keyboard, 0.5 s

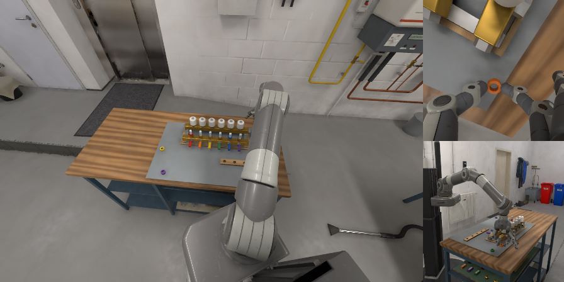R 316 800 787, 0 100 -2, -33 2 94, 22, tips 0 -23 176, 30 107 170, 0 23 178, -30 103 173. Base. Head -22 51. Camera 861, 0 77 63, 100 0 0

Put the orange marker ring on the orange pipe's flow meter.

> a1 r25 s1 x15 index 0 -7 3 ring 0 -5 1
